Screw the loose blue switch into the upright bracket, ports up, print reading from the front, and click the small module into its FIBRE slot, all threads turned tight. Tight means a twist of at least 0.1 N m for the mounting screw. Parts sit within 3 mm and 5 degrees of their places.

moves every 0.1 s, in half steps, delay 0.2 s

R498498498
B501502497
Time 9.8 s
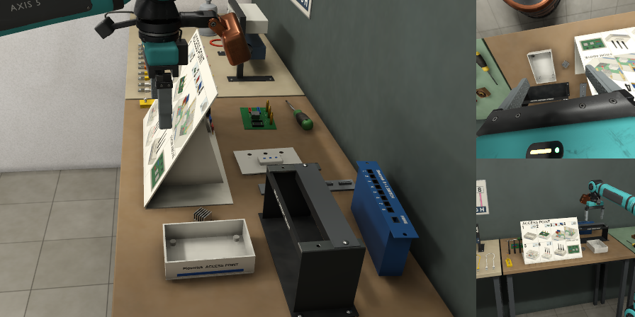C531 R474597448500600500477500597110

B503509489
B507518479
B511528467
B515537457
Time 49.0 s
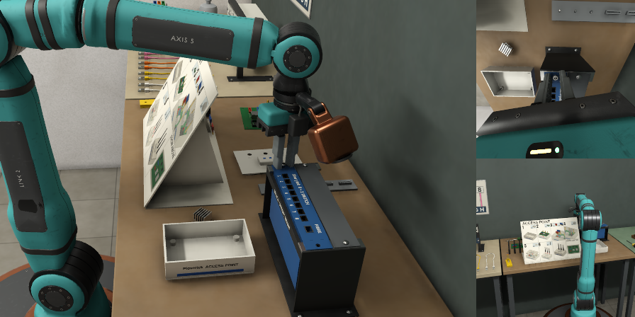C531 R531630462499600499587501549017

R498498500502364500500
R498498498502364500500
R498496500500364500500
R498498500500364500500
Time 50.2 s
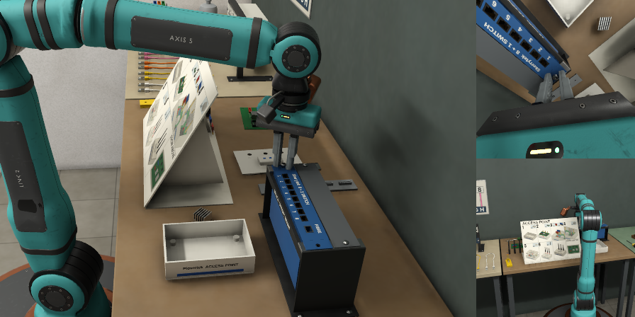C531 R531630462500600499406500533010

R498494500500584500500
R498494500500616498500
R498494500500626498500
R498494500498626496500
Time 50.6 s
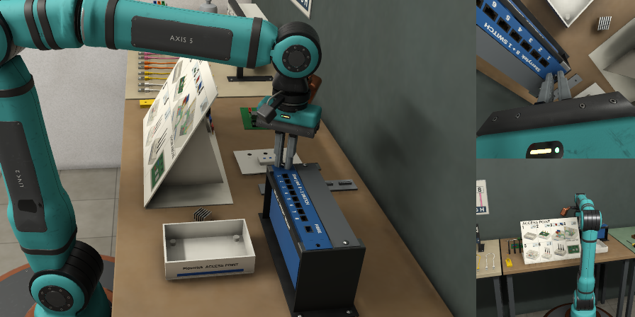C531 R531630462500600499411500545010

R498494500498626498500
R498494500498626498500
R498494500500628498500
R498494500498628496500
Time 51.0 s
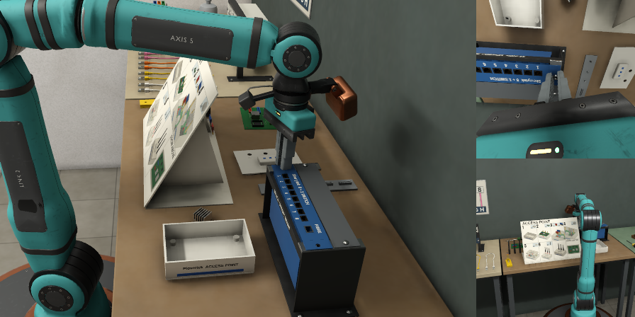C531 R531630462499600499475501597010

R498494500498628496500
R498494498498626498500
R498494498500626498500
R498494498500626498500
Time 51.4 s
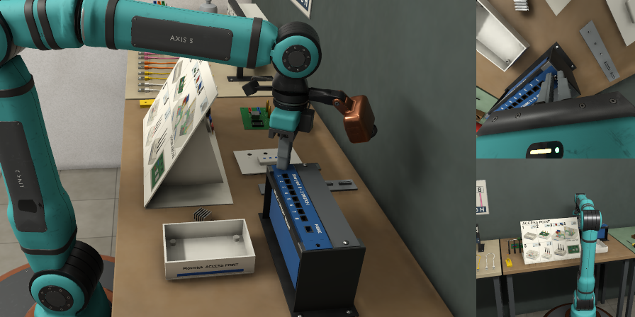C531 R531630462500600499541501591010

R498494498498628498500
R498494498498628498500
R498494498498628500500
R498494498500628500500
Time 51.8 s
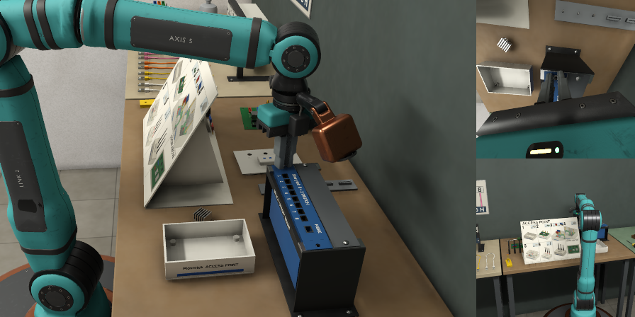C531 R531630462500600499596500529010

R498494498500628500500
R498494498500626498500
R498494498500626498500
R498494498500626498500
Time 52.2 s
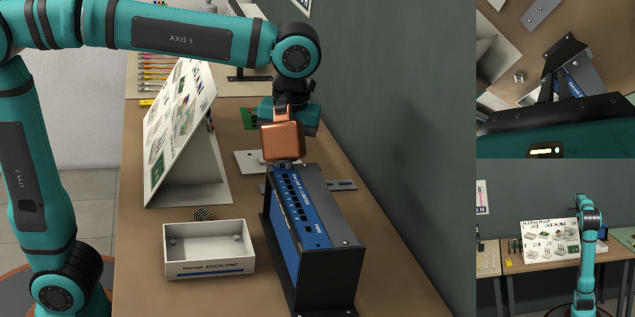C531 R531630462500600499593500463010

R498494498500620500500
R498494498500586500500
hold
R498494498500514500500
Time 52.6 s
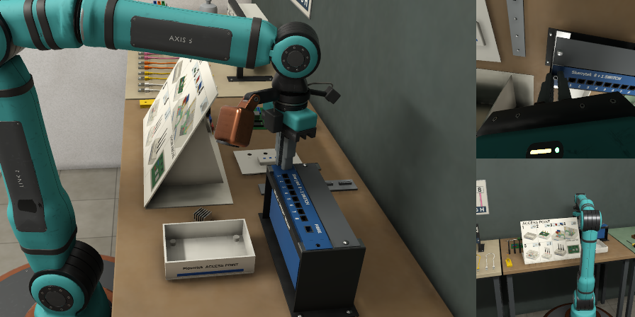C531 R531630462500600499543499410010

hold
hold
R496494498500498500510
R496494498500490500507
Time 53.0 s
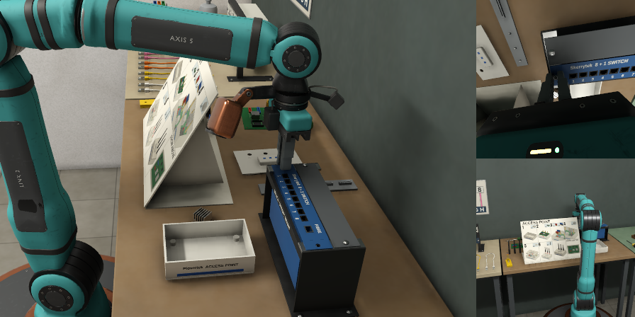C531 R531630462500600499524499403010

R496494498500454500500
R498498500500410500500
R500498500498378502500
R498498500498366502500
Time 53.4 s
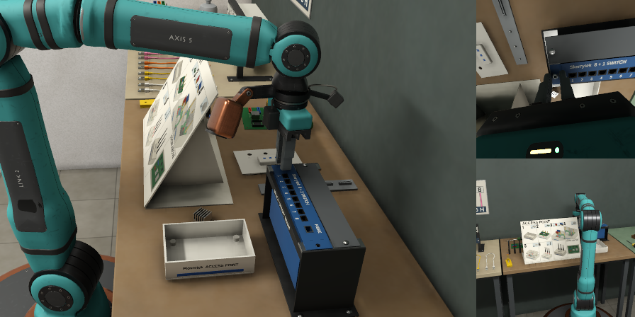C531 R531630462500600499531499405017

R498498500498366502500
R496498500500364500500
R498498500500364500500
R498498500500364500500
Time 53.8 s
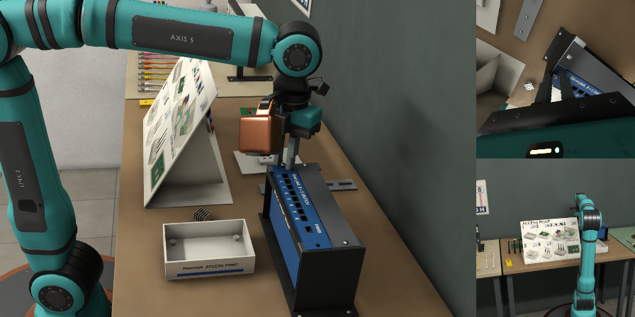C531 R531630462499600499592500461017

R498498500500366502500
R498498500500366502500
R498498500500366500500
R498498500500364500500
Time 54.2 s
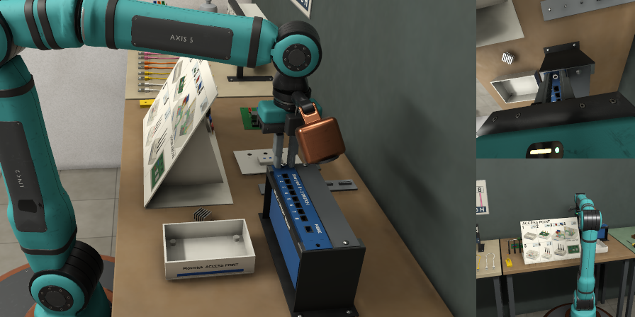C531 R531630462500600499595501530017

R496498500500364500500
R496498500500364502500
R498498500502364502500
R498498500502366502500
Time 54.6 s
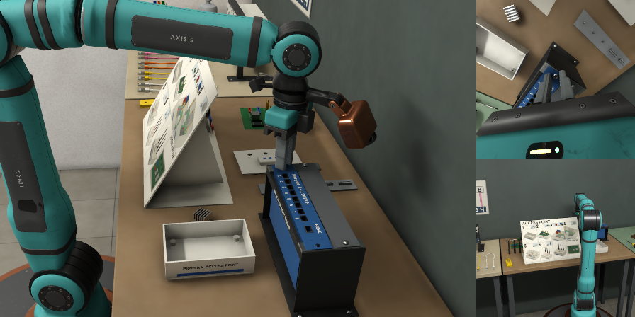C531 R531630462500600498544502590017

R498498500502366502500
R498498500500366500500
R498496500500364502500
R498498500500368502500
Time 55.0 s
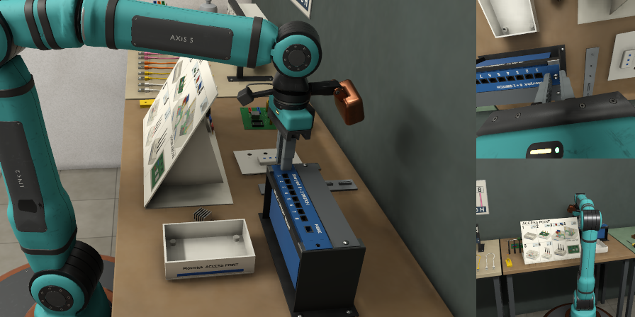C531 R531630462500600499465501594017

R498498500500394502500
R498500500500426500484
R498498500500460498500
R498498500500490498500
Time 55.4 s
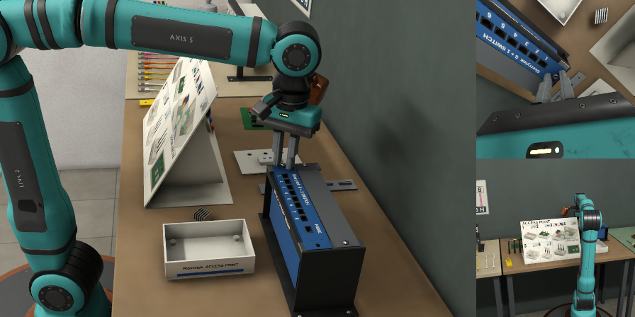C531 R531630462500600499410501543017

R498498500500538498500
R498498500500584498500
R498498500500614498500
R498498500500624498500
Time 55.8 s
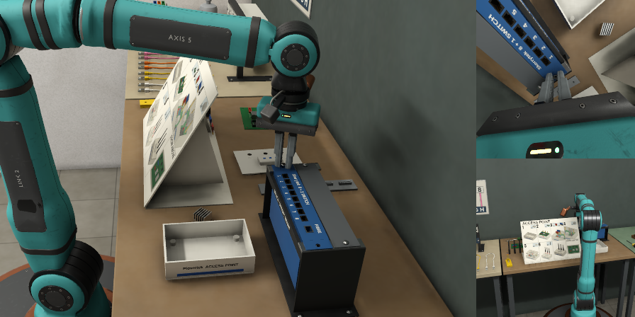C531 R531630462501600498405501532010

R498498500500626496500
R498498500500628496500
R498498500500628496500
R500498500500628496500
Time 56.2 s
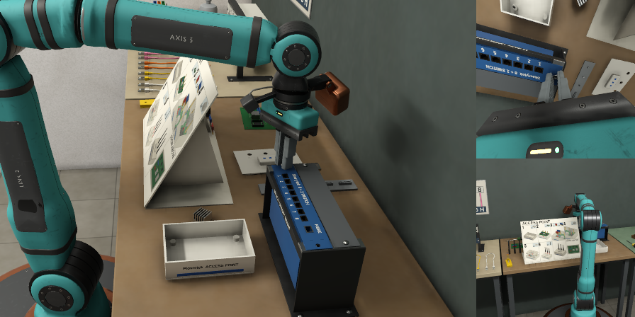C531 R531630462500600498449501586010

R500498500500626496500
R500498498500626496500
R500498498500628496500
R498498498500628496500
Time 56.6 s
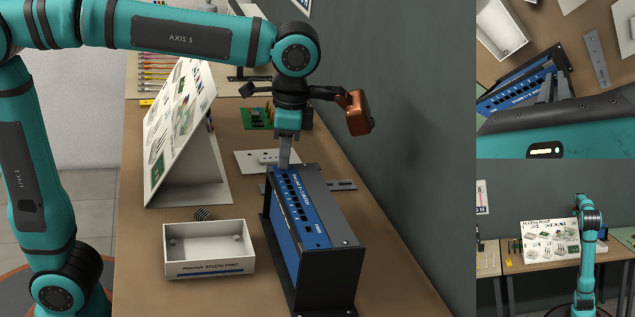C531 R531630462500600499523501597010

R498498498500628498500
R498498498500626498500
R498498498500626498500
R498498498500628498500
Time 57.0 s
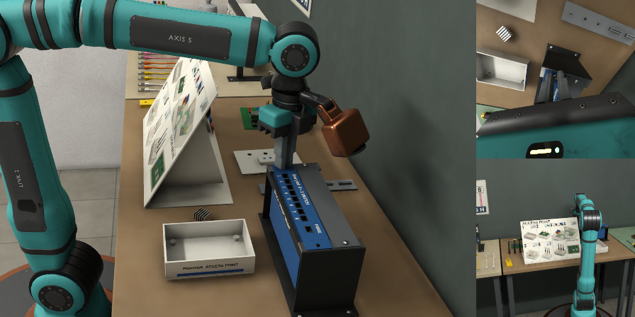C531 R531630462501600499588500547010

R498498498500628498500
R498498498500628498500
R498498498500626498500
R498498498500626498500
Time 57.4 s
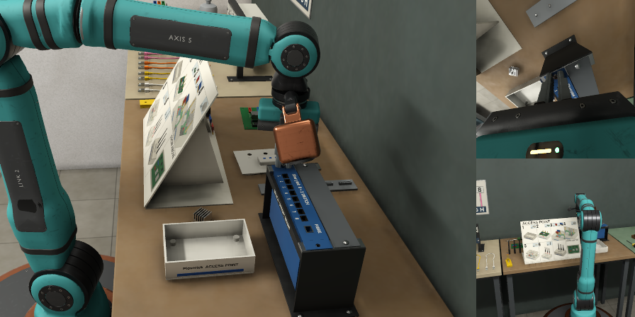C531 R531630462501600499598499482010

R498498498500628498500
R498498498500620498500
R498498498500586498500
hold
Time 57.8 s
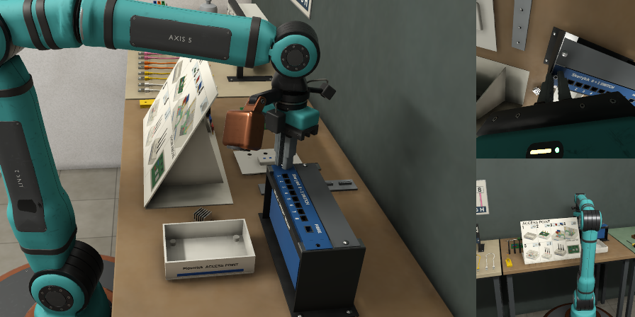C531 R531630462501600498559498419010

hold
R498498498500502500500
hold
R498498498500500500510
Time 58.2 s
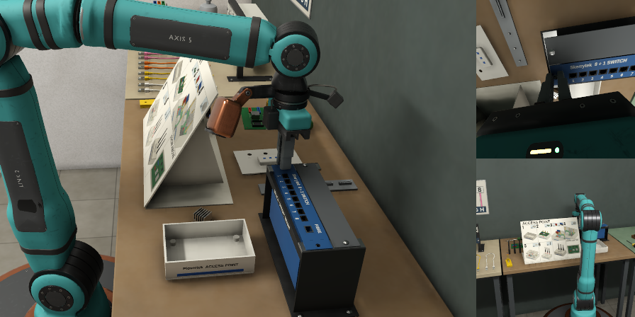C531 R531630462501600498524498403010

R498498498500498500507
R498498498500490500500
R498496500500454500500
R498496502498410502500
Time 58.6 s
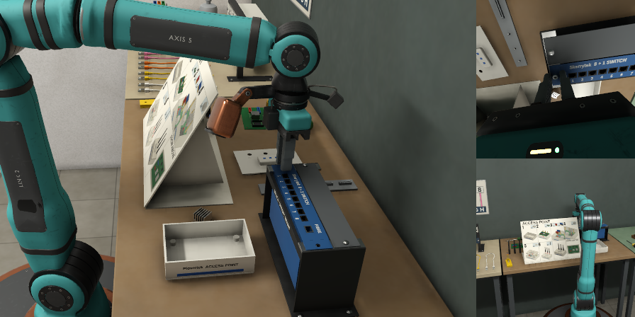C531 R531630462501600498524498403017

R498498502498378502500
R498498500498366502500
R498498500498366502500
R496498500498364502500
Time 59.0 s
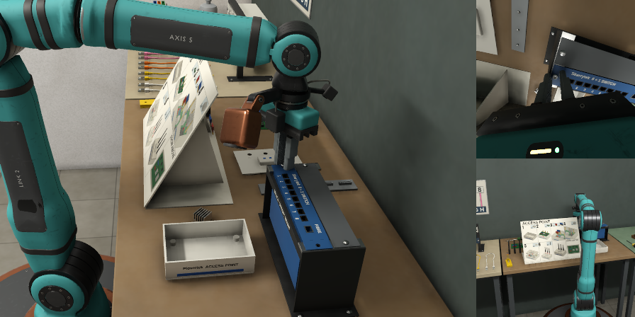C531 R531630462501600498569498428017

R498498500498364502500
R498498500500364502500
R498498500500366502500
R498498500500364502500
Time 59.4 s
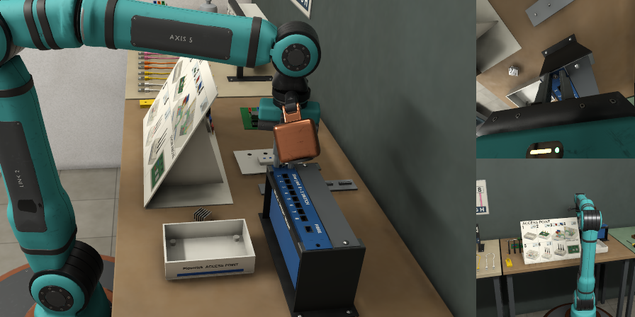C531 R531630462500600498600500501017

R496498500498364502500
R498496500500364500500
R498498500500366502500
R498498500500366502500
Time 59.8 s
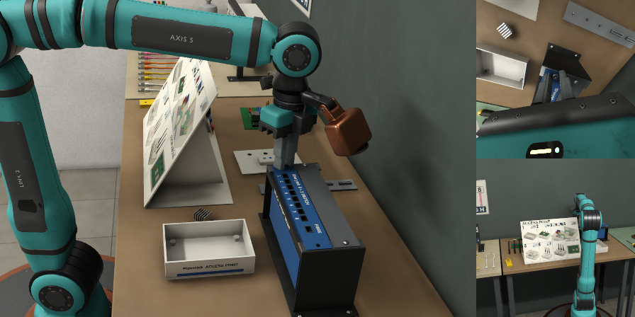C531 R531630462500600498568502573017

R498498500498364502500
R498498500500364502500
R496496500500364502500
R498498498500364502500
